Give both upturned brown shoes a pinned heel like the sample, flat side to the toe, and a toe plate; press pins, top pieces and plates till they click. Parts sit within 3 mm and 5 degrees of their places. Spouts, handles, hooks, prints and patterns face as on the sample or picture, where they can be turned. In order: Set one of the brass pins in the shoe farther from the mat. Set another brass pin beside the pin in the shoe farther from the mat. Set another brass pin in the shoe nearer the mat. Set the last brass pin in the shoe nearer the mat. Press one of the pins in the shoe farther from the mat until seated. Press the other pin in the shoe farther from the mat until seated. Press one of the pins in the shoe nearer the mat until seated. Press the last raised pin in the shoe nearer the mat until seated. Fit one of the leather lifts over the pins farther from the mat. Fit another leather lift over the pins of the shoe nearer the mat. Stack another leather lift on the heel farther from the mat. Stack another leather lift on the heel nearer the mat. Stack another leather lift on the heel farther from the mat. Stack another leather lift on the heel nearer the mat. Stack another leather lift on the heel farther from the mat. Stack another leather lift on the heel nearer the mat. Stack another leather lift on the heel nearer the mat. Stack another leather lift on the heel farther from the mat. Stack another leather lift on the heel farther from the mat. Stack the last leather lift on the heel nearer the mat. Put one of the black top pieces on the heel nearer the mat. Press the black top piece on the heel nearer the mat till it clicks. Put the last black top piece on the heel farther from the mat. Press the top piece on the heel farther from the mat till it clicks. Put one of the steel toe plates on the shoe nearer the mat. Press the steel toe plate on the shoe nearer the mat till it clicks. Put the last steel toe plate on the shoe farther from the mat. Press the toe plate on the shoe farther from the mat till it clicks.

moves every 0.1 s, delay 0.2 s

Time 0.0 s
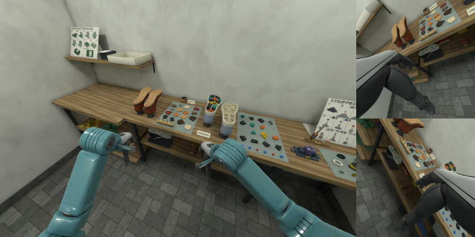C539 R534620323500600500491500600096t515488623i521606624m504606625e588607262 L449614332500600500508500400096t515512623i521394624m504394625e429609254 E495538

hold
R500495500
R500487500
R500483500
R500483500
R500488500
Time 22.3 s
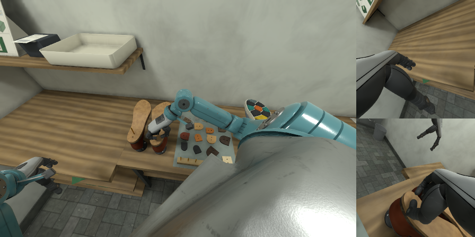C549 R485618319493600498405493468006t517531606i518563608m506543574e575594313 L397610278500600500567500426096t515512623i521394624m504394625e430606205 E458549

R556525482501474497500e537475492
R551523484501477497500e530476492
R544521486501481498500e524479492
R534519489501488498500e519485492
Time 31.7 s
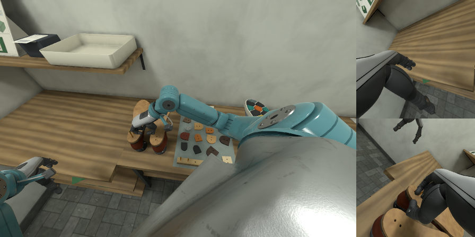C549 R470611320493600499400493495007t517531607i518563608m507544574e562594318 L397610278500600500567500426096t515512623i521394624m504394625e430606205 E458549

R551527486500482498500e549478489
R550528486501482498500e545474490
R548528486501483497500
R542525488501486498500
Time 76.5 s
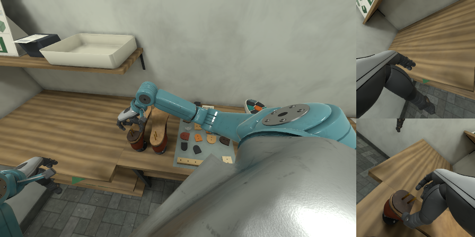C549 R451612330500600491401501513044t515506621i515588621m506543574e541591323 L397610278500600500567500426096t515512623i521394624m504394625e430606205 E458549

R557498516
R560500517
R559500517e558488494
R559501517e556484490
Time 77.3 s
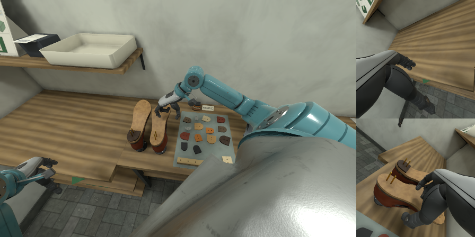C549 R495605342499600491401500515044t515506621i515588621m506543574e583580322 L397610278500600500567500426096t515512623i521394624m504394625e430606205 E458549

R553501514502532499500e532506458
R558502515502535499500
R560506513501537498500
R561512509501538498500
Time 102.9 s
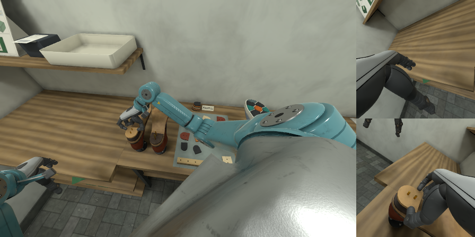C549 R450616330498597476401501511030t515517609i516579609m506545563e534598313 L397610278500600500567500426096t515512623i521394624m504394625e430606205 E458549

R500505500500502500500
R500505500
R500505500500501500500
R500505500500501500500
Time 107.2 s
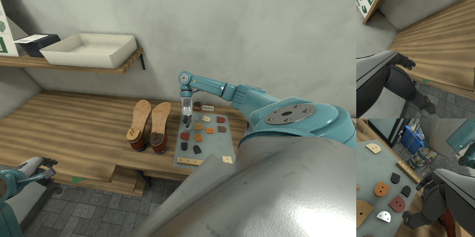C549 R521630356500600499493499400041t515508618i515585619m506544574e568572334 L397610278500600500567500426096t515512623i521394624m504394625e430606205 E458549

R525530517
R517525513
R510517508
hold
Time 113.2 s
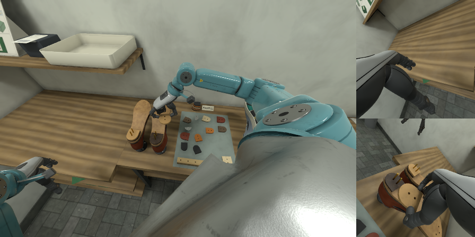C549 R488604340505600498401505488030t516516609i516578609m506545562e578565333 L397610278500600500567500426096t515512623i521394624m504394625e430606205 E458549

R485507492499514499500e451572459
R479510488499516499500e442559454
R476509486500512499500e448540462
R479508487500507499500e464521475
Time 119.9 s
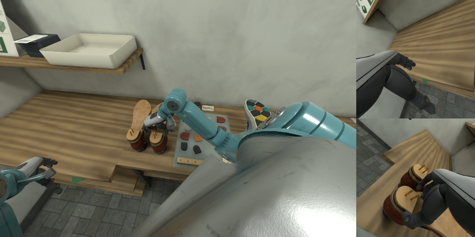C549 R478615326505600496402506518042t515507619i515586619m506543574e553606302 L397610278500600500567500426096t515512623i521394624m504394625e430606205 E458549

R500487500
hold
R500500500
hold
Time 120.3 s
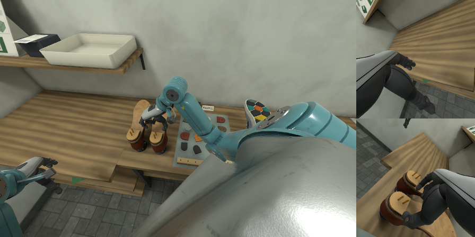C549 R478606326505600496402506518042t515507619i515586619m506543574e546605304 L397610278500600500567500426096t515512623i521394624m504394625e431606205 E458549

R503500502
R513498507
R525497514
R538496520501500501500
R549494523501500502500
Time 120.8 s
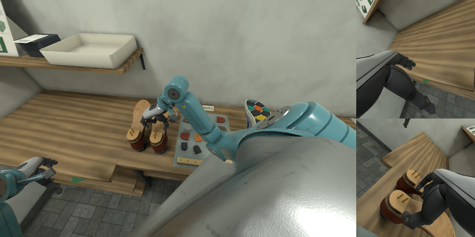C549 R481605327506600496402506518042t515507619i515586619m506543574e547605304 L397610278500600500567500426096t515512623i521394624m504394625e431606205 E458549

R557493521501500502500
R561494516501500501500e557488496
R562493509501500501500e568480492
R559493503501500501500e564479484
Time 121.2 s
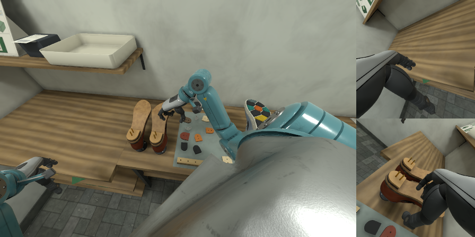C549 R501603336503600497402503518042t515507619i515586619m506543574e562604304 L397610278500600500567500426096t515512623i521394624m504394625e430606205 E458549

R552494499501500501500e548484478
R543495497501500501500e536487477
R533497496e525490481
R523498497e518492488
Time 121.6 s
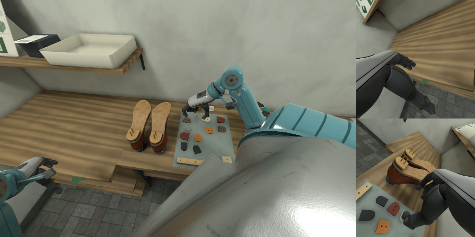C549 R526600338500600499402500518042t515507619i515586619m506543574e587596297 L397610278500600500567500426096t515512623i521394624m504394625e430606205 E458549

R511499499e509494495
hold
hold
hold
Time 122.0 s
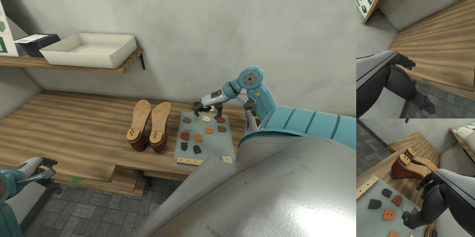C549 R536599337500600500402500518042t515507619i515586619m506543574e596593291 L397610278500600500567500426096t515512623i521394624m504394625e430606205 E458549

hold
R498500499500499501500
R495499497500498503500e501500498
R492498495501496505500e503499496
R489497494501495508500e504499495
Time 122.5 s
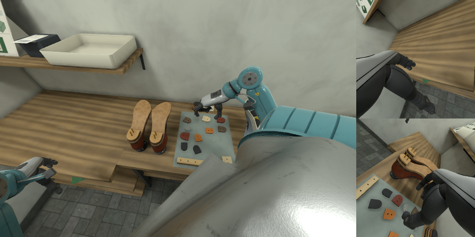C549 R536599337500600500402500518042t515507619i515586619m506543574e595593291 L397610278500600500567500426096t515512623i521394624m504394625e430606205 E458549

R485495492501493511500e504500493
R482492489501492514500e504499491
R479490487500492517500e505499489
R478486486500493520500e506498488
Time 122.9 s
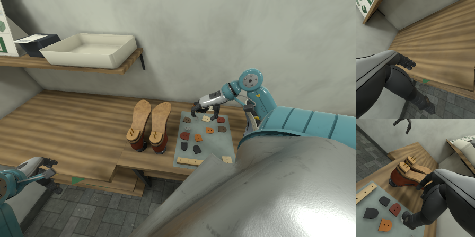C549 R529597334485599501401485508042t515507619i515586619m506543574e597592288 L397610278500600500567500426096t515512623i521394624m504394625e430606205 E458549

R477482486500494523500e508498486
R478477487500496525500e508497484
R481473489499499527500e508496482
R484469494498503528500e509495481
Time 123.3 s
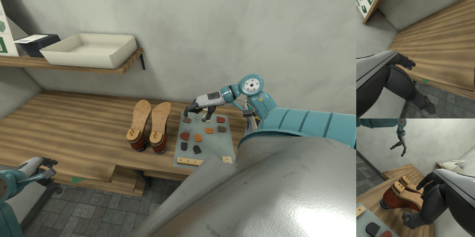C549 R520591328460592499408460499042t515507619i515586619m506543574e600591284 L397610278500600500567500426096t515512623i521394624m504394625e430606205 E458549

R489467500496507529500e509494481
R494466507495511529500e510492480
R500466515494516527500e510491480
R506469523493520525500e509489484
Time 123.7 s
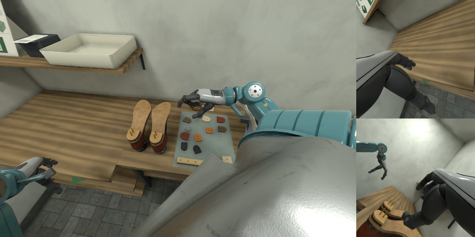C549 R511575326423564500436423506042t515507619i515586619m506543574e605588275 L397610278500600500567500426096t515512623i521394624m504394625e430606205 E458549

R508473530495521522500e508491491
R507479533497520516500e506492501
R503484533499519510500e505493509
R499491531500517505500e503495515
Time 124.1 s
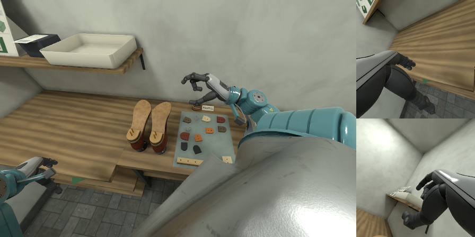C549 R513561338409535520470408526042t515507619i515587619m506543574e609583271 L397610278500600500567500426096t515512623i521394624m504394625e430606205 E458549

R496499528499516499500e502495518
R494509526497514493500e502494519
R492519521495511488500e502493519
R492527516493509483500e501492518
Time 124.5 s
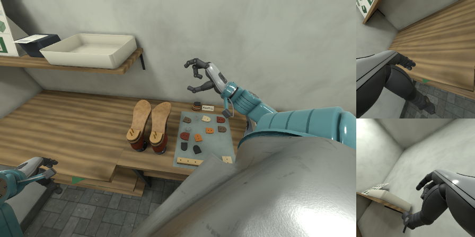C549 R513558350414531539482407533042t515507619i515587619m506543574e610581277 L397610278500600500567500426096t515512623i521394624m504394625e430606205 E458549

R494534512491506478500e501493517
R501539510490504475500e500494515
R509541509489503473500e499496512
R516538505489501472500e499498508
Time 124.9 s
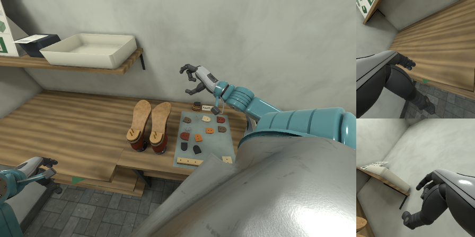C549 R511572359433559545462420547042t515507619i515586619m506543574e611577286 L397610278500600500567500426096t515512623i521394624m504394625e430606205 E458549

R521533499489498473500e498500505
R522528493489495475500e499501504
R521524487490491477500e499501504
R519520482490488480500e499501503
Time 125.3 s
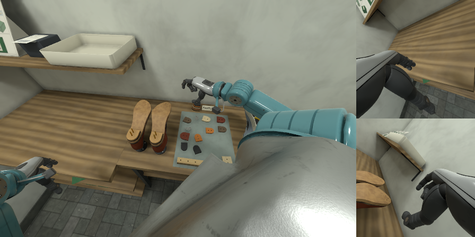C549 R519589359462586533435450557042t515507619i515586619m506543574e610577289 L397610278500600500567500426096t515512623i521394624m504394625e430606205 E458549

R517515479490486483500e498500504
R516510478491485485500e499500504
R515507478493484487500e499500504
R513505479494484490500e499500503
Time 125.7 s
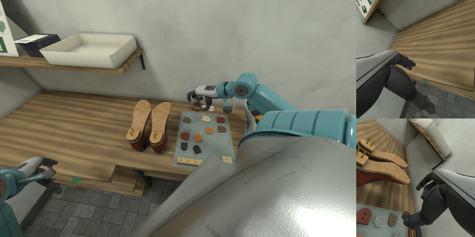C549 R527597352482597517417476550042t515507619i515586619m506543574e609578290 L397610278500600500567500426096t515512623i521394624m504394625e430606205 E458549

R511502481494486492500e499499503
R509501484495488494500e499499503
R508500487496490496500e499499503
R506500490497492497500e499500502
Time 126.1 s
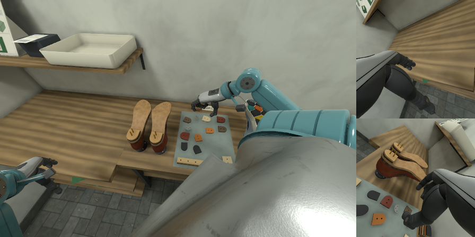C549 R534599341496600504404495529042t515507619i515586619m506543574e609578291 L397610278500600500567500426096t515512623i521394624m504394625e430606205 E458549

R504499494498494498500e499500502
hold
R500500499
hold
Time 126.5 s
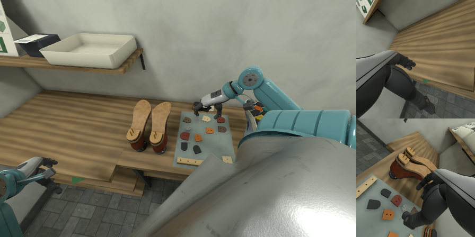C549 R536599337499600500402499518042t515507619i515586619m506543574e609578291 L397610278500600500567500426096t515512623i521394624m504394625e430606205 E458549

hold
R498509505500504500500t500502497i500497496
R496517510500508500500t500503500i500497500
R495522513499516500500t500509499i501491499m500500498
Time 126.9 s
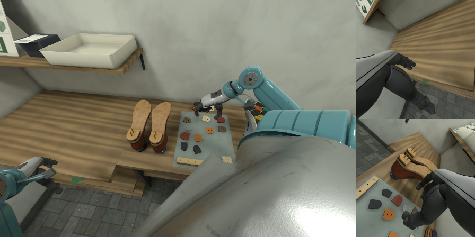C549 R536599337500600500402500519042t515507619i515586619m506543574e609578291 L397610278500600500567500426096t515512623i521394624m504394625e430606205 E458549

R494524514499524500500t500502500i500498500m500500501
R492528515499531501500t500505499i501494498m500500499
R491532515499536501500t501508499i501492498m500500497
R489534513499538501500t501509498e477531486
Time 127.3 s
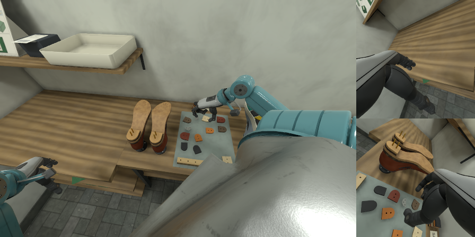C549 R534609343500600498411500546033t515513617i515580617m506543574e607581289 L397610278500600500567500426096t515512623i521394624m504394625e430606205 E458549

R487534511500538501500t499494498i499507500m500500502e468537484
R486535508500538502500t499490498i499511500e460539481
R484535504500538502500e454538478
R482534499500538502500e447535475
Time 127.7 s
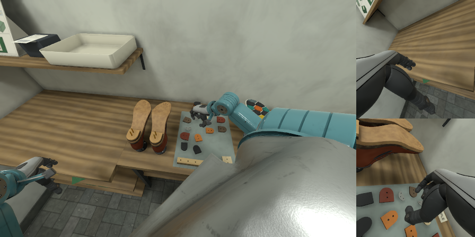C549 R529624348496600497449500586029t515516616i516578616m506543572e598593284 L397610278500600500567500426096t515512623i521394624m504394625e430606205 E458549

R482532496500537501500t500499500
R483529495500533501500e452520479
R485526495500527501500e469510490
R489524496501518501500e486504500
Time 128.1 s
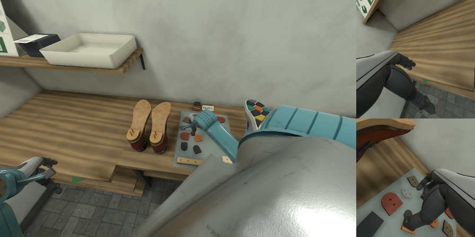C549 R521639348493600500502501600039t515510615i515584616m506543574e576608274 L397610278500600500567500426096t515512623i521394624m504394625e430606205 E458549

R493521497501510500500e497501504
R496513499500505500500e500500504
hold
hold
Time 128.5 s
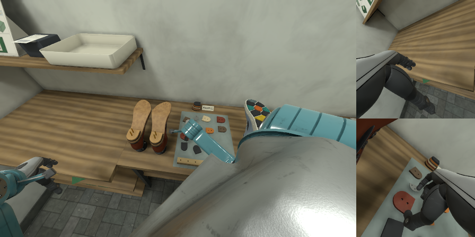C549 R516649347492600502526500597039t515510615i515584616m506543574e568611272 L397610278500600500567500426096t515512623i521394624m504394625e430606205 E458549

hold
R500503500
R500507499
R500510499500499500500
R500511499
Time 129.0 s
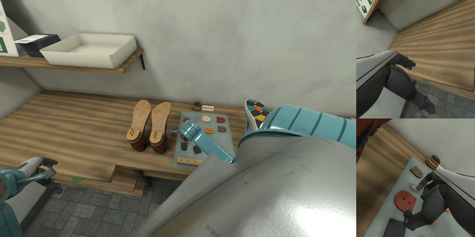C549 R516650347492600502526500596039t515510615i515584616m506543574e568611272 L397610278500600500567500426096t515512623i521394624m504394625e430606205 E458549

R500510500
R500510500
R500508500
R500505500
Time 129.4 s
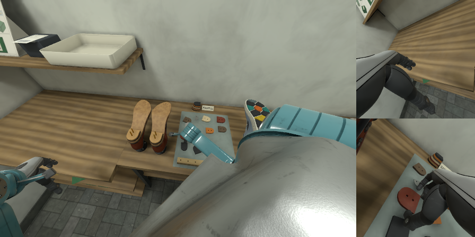C549 R516654346492600502525500597039t515510615i515584616m506543574e568611271 L397610278500600500567500426096t515512623i521394624m504394625e430606205 E458549

hold
hold
hold
R500509500t500502497i500497496
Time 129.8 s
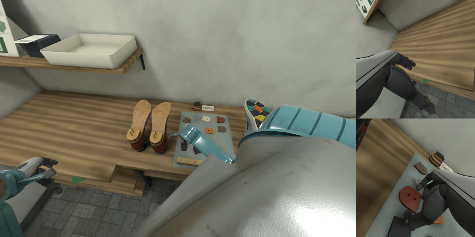C549 R516655347492600502525500597038t515510614i515584616m506543574e568611271 L397610278500600500567500426096t515512623i521394624m504394625e430606205 E458549

R500514500t501505493i500495493
R501514500t501505494i500495493
Rt501505496i501495496
Rt501505499i501495499
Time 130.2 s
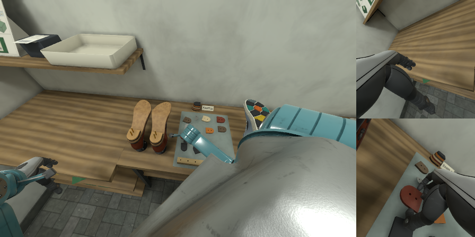C549 R516657347491600502525500597033t515514609i515580610m506543574e568611272 L397610278500600500567500426096t515512623i521394624m504394625e431606206 E458549

Rt500504500i500497500m500500499
Rt500507499i501493499m500500497
Rt500510499i501489498
R501504500m500500497
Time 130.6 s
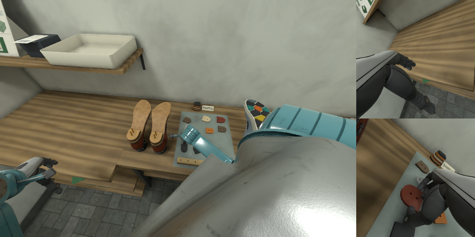C549 R516658347491600502525500597030t516516607i516578608m506544574e568611271 L397610278500600500567500426096t515512623i521394624m504394625e431606206 E458549

R501502500t501511498i502488497m500500497
R501499500m500500497
R501496499
R501492500m500500497
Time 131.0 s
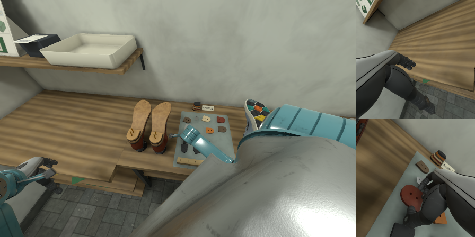C549 R516657347492600502525500597028t516517607i516577608m506544569e568611271 L397610278500600500567500426096t515512623i521394624m504394625e431606205 E458549

R500489500
R500486501
R500486500t500511497m500500497
R500491500
